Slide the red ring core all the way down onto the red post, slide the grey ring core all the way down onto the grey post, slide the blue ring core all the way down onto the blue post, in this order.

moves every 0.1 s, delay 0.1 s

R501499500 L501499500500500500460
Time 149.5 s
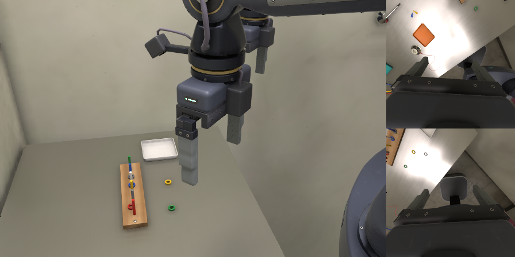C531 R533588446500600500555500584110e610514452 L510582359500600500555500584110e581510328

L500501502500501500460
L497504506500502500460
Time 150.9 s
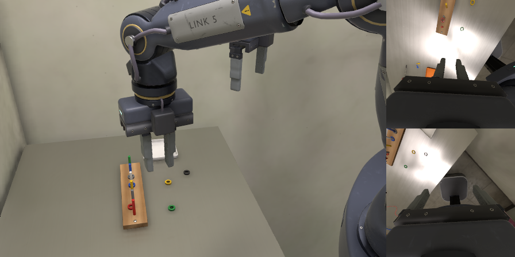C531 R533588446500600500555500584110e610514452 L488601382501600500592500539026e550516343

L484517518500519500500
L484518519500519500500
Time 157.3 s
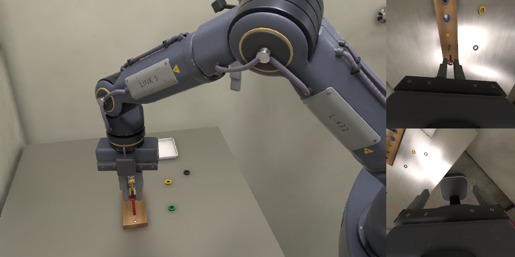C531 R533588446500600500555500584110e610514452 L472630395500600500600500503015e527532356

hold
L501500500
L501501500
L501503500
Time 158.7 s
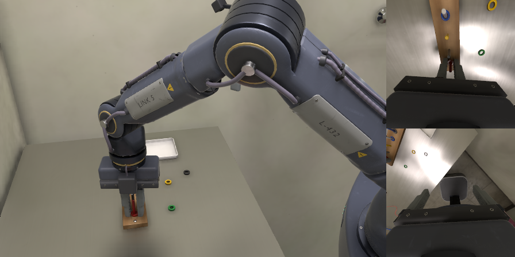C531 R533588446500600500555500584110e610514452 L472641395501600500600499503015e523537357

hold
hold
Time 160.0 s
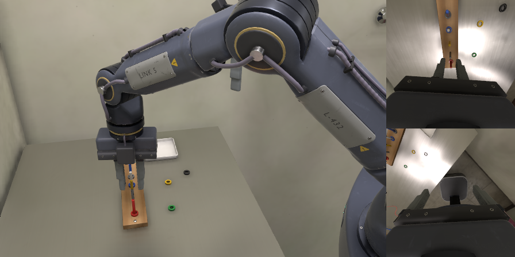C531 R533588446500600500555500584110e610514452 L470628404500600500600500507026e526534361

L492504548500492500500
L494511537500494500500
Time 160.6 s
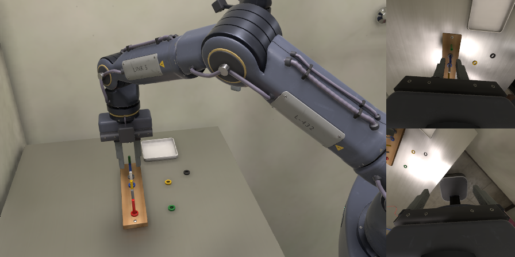C531 R533588446500600500555500584110e610514452 L465633426501600500598499520026e520546378

L501506499
hold
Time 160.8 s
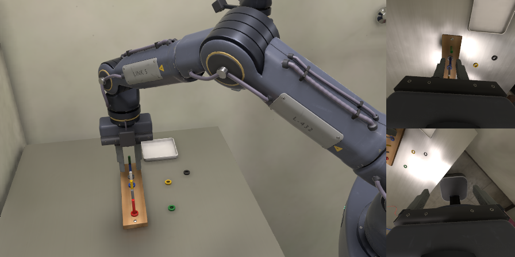C531 R533588446500600500555500584110e610514452 L465635427501600500598499520026e520547378

hold
L501499500
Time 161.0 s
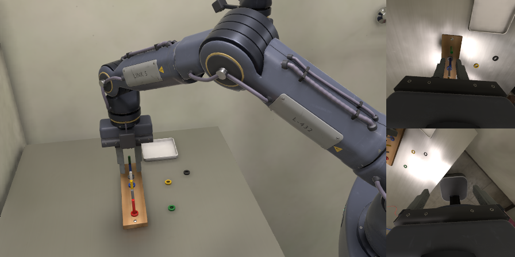C531 R533588446500600500555500584110e610514452 L465636426501600500598499520026e519547378

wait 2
L501505500
L501510500
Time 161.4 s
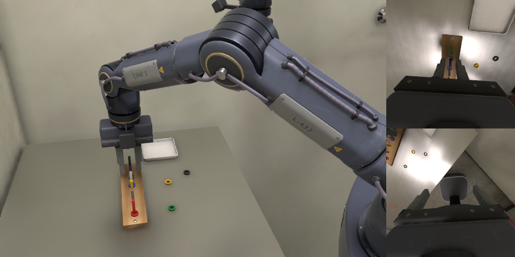C531 R533588446500600500555500584110e610514452 L465636427500600500598500520026e519547378

L501512499
L501509499
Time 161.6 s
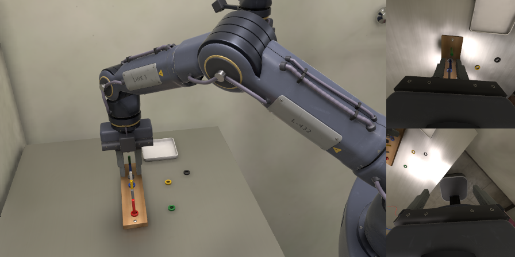C531 R533588446500600500555500584110e610514452 L465639427500600500598500520026e519548379

hold
L501501500
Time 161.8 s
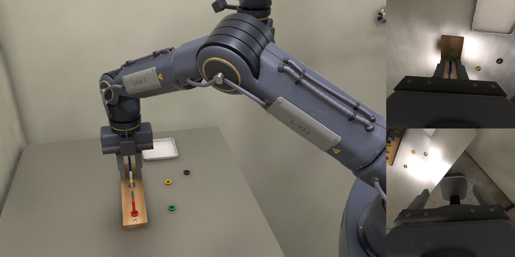C531 R533588446500600500555500584110e610514452 L465641426501600500598499520026e518549379

L501499500
L501499500500500500483
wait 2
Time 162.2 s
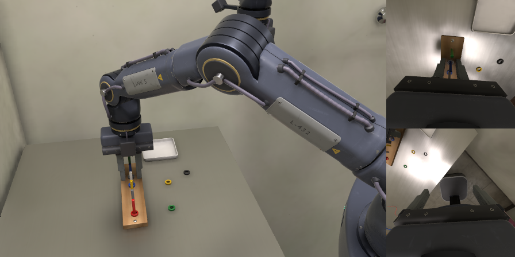C531 R533588446500600500555500584110e610514452 L465641426500600500598500520026e518549379

hold
hold
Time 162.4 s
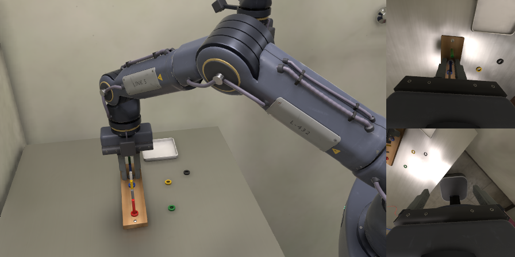C531 R533588446500600500555500584110e610514452 L465641426501600500598499520019e518549379

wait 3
L501495500
L501490500
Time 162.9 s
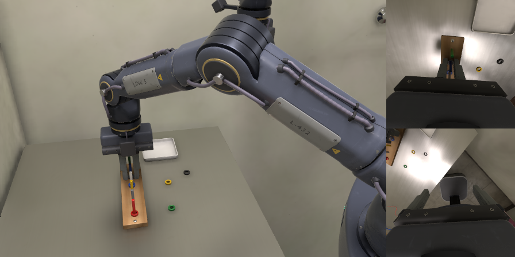C531 R533588446500600500555500584110e610514452 L465641426501600500598499520015e518549379

L501484500
L501480500
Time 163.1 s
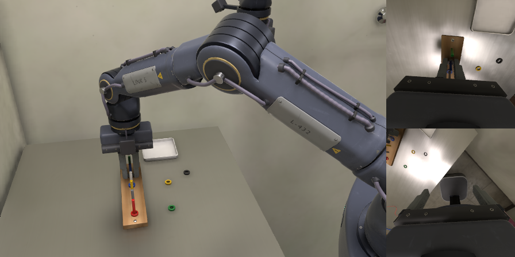C531 R533588446500600500555500584110e610514452 L465639426501600500598499520015e519548379

L501478500
L502479499
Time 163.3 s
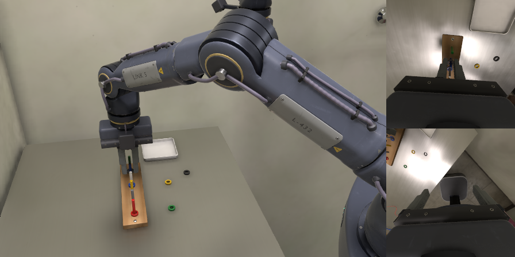C531 R533588446500600500555500584110e610514452 L465636426500600500598500520015e520547378

L503480493
L505484484
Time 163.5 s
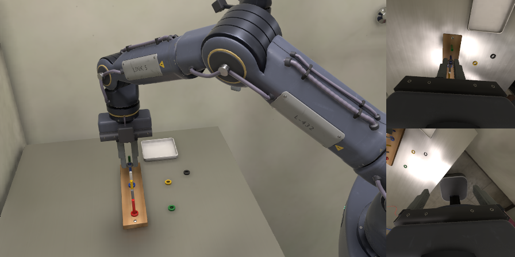C531 R533588446500600500555500584110e610514452 L465631426500600500598500520015e521545378

L506488472
L508492463
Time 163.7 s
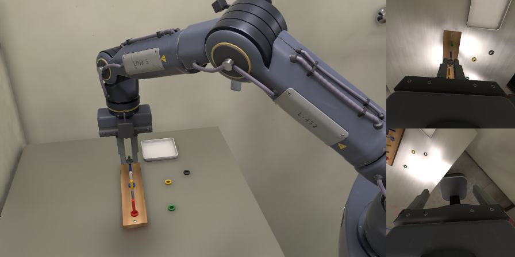C531 R533588446500600500555500584110e610514452 L466628423500600500598500520015e522542375

L508498462
L508502466
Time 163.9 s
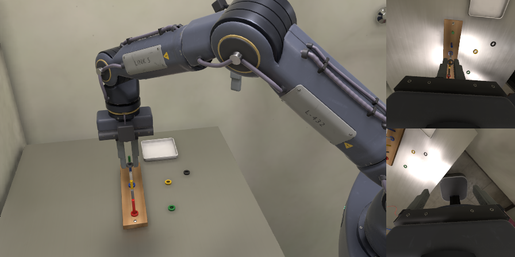C531 R533588446500600500555500584110e610514452 L467626416500600500598500520015e524538370

L507506473
L505507480
